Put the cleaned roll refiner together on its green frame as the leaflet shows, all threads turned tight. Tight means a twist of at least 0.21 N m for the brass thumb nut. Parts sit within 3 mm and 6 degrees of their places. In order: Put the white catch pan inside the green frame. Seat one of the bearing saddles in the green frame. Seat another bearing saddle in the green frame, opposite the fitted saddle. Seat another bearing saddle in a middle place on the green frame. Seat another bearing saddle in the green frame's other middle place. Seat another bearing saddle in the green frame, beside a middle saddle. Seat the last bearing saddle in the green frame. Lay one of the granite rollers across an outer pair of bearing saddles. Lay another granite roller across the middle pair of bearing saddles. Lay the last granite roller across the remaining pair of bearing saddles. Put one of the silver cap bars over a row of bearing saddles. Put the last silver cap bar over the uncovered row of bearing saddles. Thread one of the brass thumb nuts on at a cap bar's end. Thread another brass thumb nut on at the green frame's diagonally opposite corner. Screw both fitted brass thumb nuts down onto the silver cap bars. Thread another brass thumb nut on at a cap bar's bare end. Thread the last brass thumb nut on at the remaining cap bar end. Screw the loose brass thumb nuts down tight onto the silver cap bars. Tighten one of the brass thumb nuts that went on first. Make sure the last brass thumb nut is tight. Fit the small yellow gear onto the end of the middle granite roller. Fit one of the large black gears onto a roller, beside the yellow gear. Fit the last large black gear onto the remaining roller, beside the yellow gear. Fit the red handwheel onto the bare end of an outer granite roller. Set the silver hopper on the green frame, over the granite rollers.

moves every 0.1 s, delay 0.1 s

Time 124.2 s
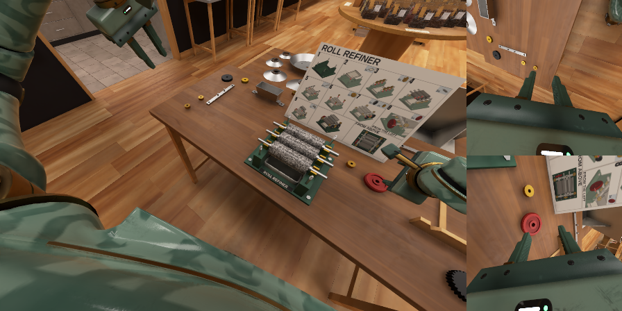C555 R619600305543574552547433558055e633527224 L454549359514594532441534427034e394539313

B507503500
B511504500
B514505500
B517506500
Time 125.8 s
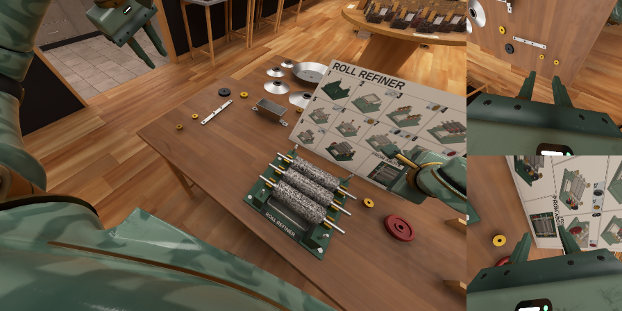C555 R619600305543574552547433558055e633527223 L454549359514594532441534427034e394539312

B518506500
B515506499
B512505499
B508503500
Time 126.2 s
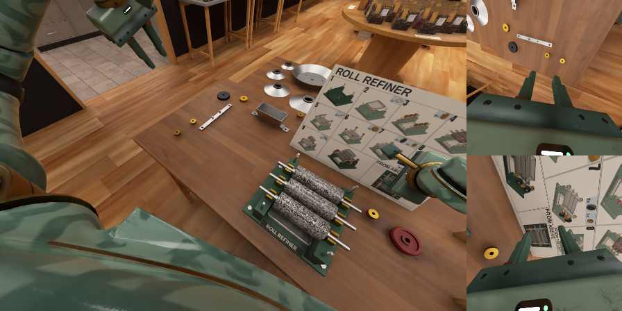C555 R619600305543574551547433558055e633527223 L454549359514594532441534427034e394539312

B504501500
hold
hold
hold
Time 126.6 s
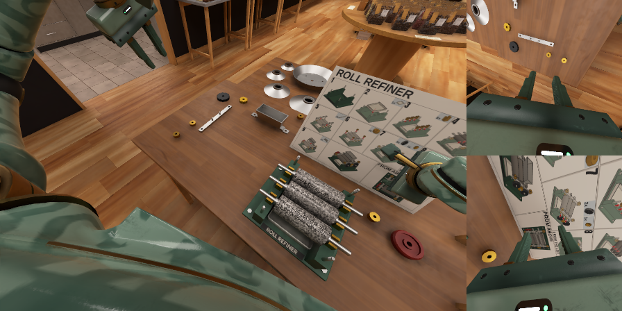C555 R619600305543574552547433558055e633527224 L454549359514594532441534427034e394539313

hold
hold
hold
R510500492499504502500
R521500485498509505500e505507479
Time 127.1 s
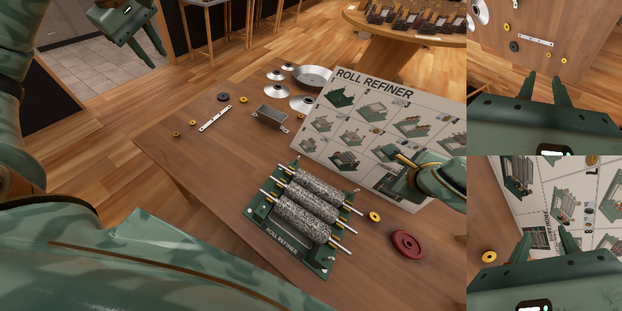C555 R619600305543574552547433558055e633527224 L454549359514594532441534427034e394539313

R531500478498515508500e506510471
R537501472498520511500
R540501469498524514500
R542501469499527515500
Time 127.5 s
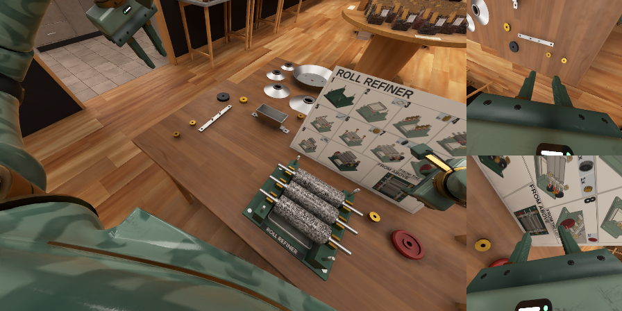C555 R632600296543581540566442548055e635530212 L454549359514594532441534427034e394539313

R544501473501529516500
R545501479503530517500
R547501488505531517500
R549501498506531516500
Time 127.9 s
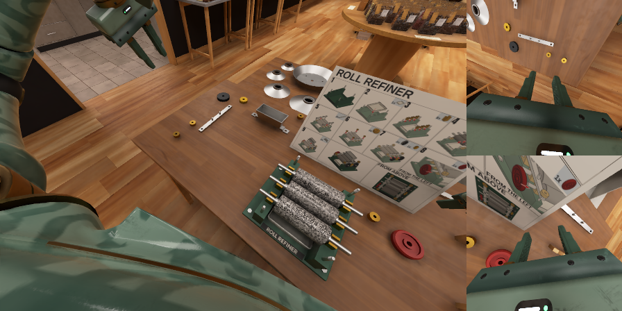C555 R651601284534591524592462512055e635533201 L454549359514594532441534427034e394539313

R549501505508530514500
R548502509509528512500
R547506510510525510500
R544509510509522508500
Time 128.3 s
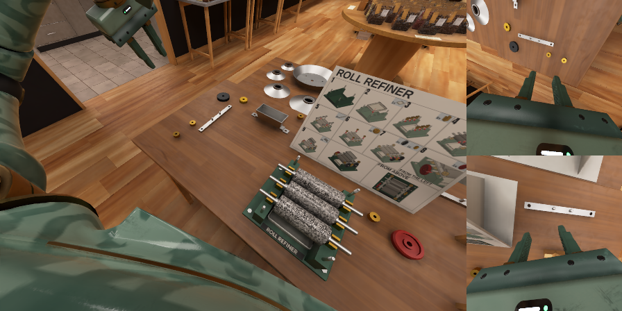C555 R673602285523595522593486466055e636534207 L454549359514594532441534427034e394539313

R535510508507516505500
R524509506505510502500
R513506503503505500500
R506503501
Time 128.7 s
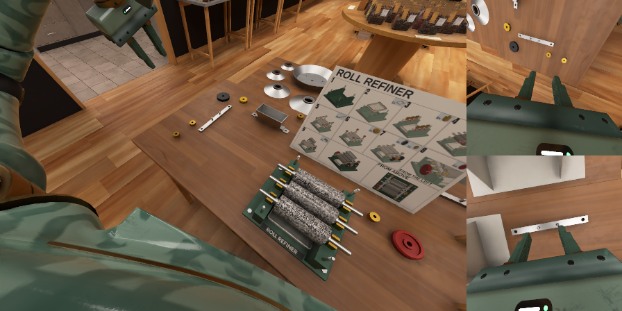C555 R688606288519594527582500443055e635538217 L454549359514594532441534427034e394539313

R502501500500501500500
hold
hold
hold
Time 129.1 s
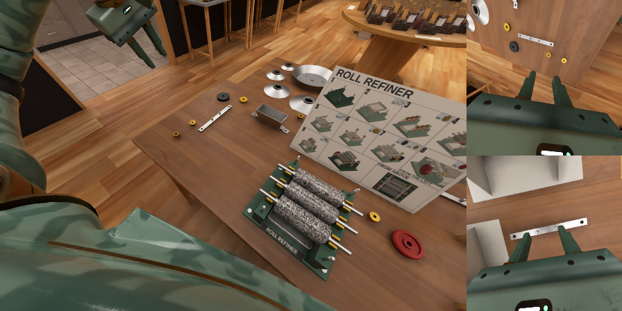C555 R690607289520594527580500441055e635539219 L454549359514594532441534427034e394539313

hold
R500509499500499499523e500501502
R500519499e499504504
R500526499
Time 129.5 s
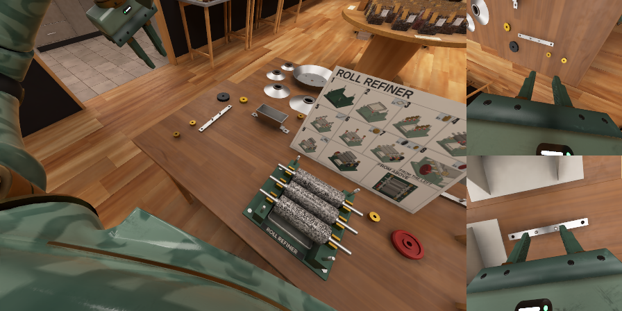C555 R690610289520594527581500441074e635540219 L454549359514594532441534427034e394539313

R500528499
R500523500
R499516500
R499508499
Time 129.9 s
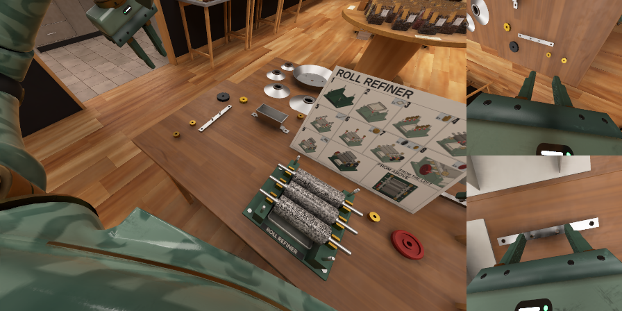C555 R690621289520594527581500441078e634545222 L454549359514594532441534427034e394539313

hold
R500499500
hold
R500500500500500500460
R500500500500500500460
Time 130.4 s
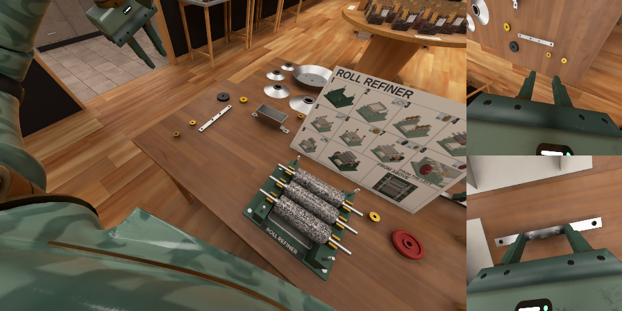C555 R690622288520594527581499441077e634546222 L454549359514594532441534427034e394539313

R500499500500500500460
R500499500500500500490
R500498500500500500490
R500493500500500500490
R500487500
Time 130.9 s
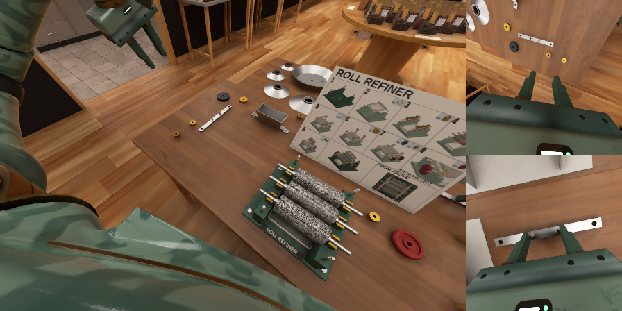C555 R690622288520594527581499441059e634546223 L454549359514594532441534427034e394539313

R500481499
R499479499
R499485499
hold
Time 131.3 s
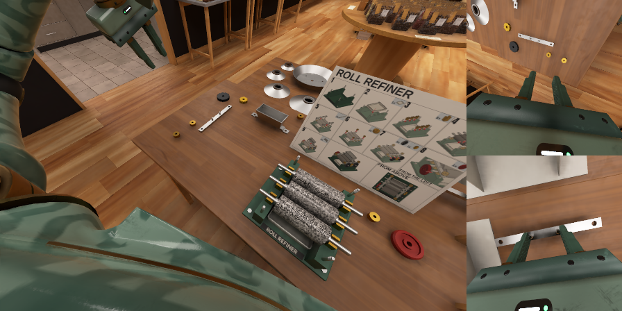C555 R690615289520594527581499441059e634542221 L454549359514594532441534427034e394539313

hold
hold
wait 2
R500486500500502500500
R500472500500505500500
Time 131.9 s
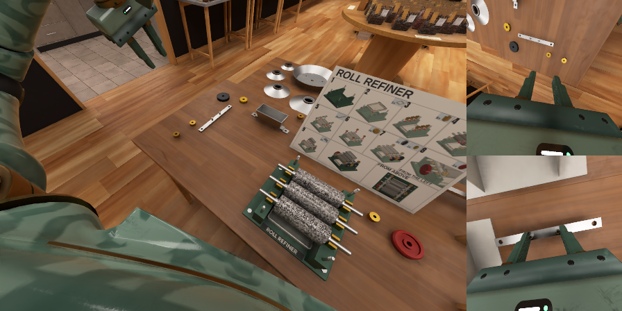C555 R690613288520594527580500440059e634541220 L454549359514594532441534427034e394539313

R500459499500507500500
R500452498500509500500
R498448497500511500500
R495447496501512500500
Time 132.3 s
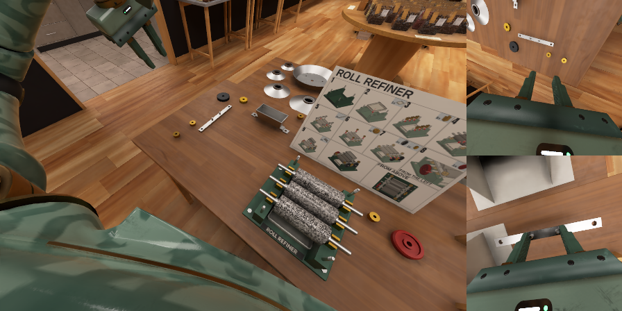C555 R690597288523594524573499432059e635535217 L454549359514594532441534427034e394539313

R485452489501513500500
R474460481500514500500
R465474474500515500500
R459487470500515500500
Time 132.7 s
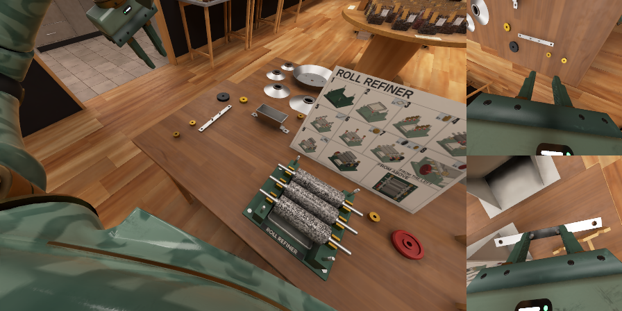C555 R682578282528594520557500418059e635527208 L454549359514594532441534427034e394539313

R457495468500515500500
R456498468500516501500
R455499468499517501500
R455499468499517501500
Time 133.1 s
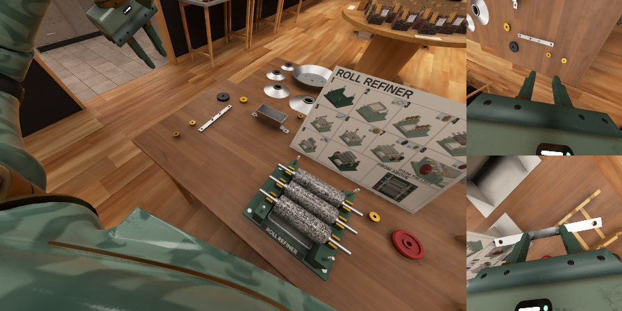C555 R663576269532594512536500407059e634531192 L454549359514594532441534427034e394539313

R455499469500516501500
R454499470500517500500
R452499474499517500500
R449499481499517501500
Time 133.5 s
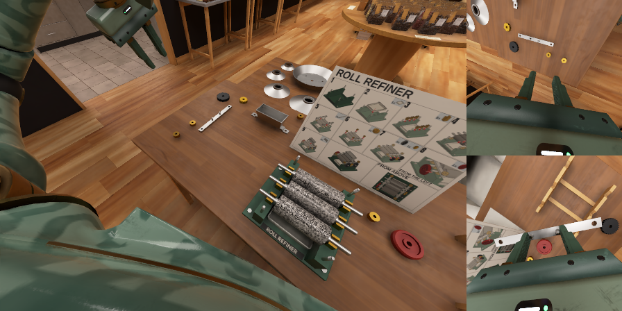C555 R644576256534594504511500401059e632536183 L454549359514594532441534427034e394539313

R448499490500517501500
R447499499500517500500e505479527
R447500508499516500500e506469543
R448499514499516501500e504469553
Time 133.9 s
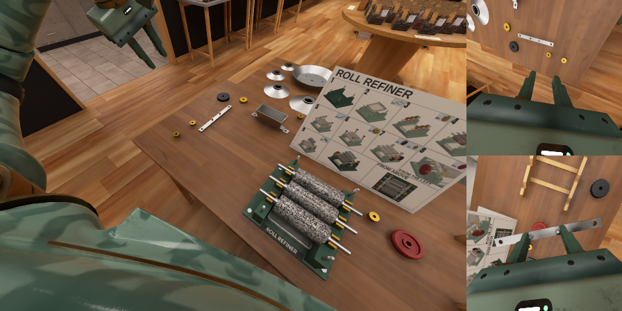C555 R621577253534594495485501401059e633532188 L454549359514594532441534427034e394539313

R449499517500515501500e499475559
R449499518500515501500e495481562
R449499518500514501500
R449500518500513500500
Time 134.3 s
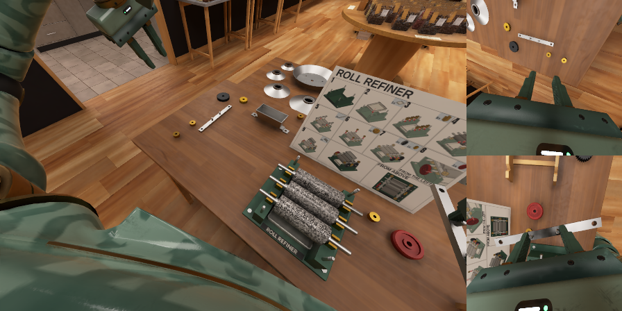C555 R600576261532594487462500408059e633521213 L454549359514594532441534427034e394539313

R448501519500513500500
R449504518500513501500
R455514516500511501500
R462523513500509501500
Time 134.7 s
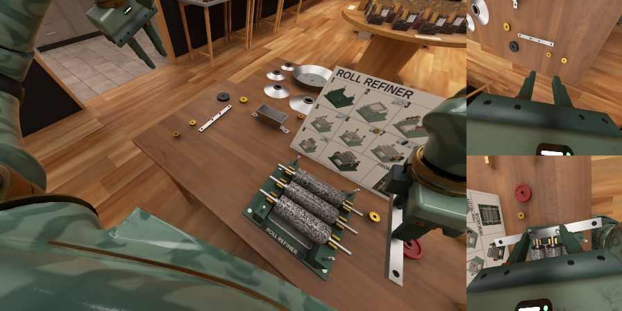C555 R578578269529594482445501417059e626521240 L454549359514594532441534427034e394539313

R476525508500507501500
R489522502500504501500
R496515499500502501500
R499507499
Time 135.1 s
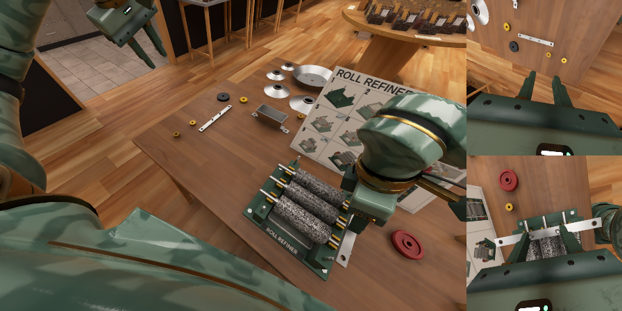C555 R570589272526594480437500422059e620530252 L454549359514594532441534427034e394539313

hold
hold
hold
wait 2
R499504499
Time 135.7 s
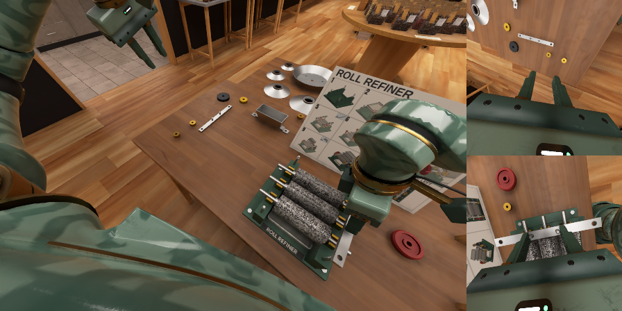C555 R570590272526594479437500422059e620531253 L454549359514594532441534427034e394539313

R498508499499499499500
R499506499
R499503500
R500502500
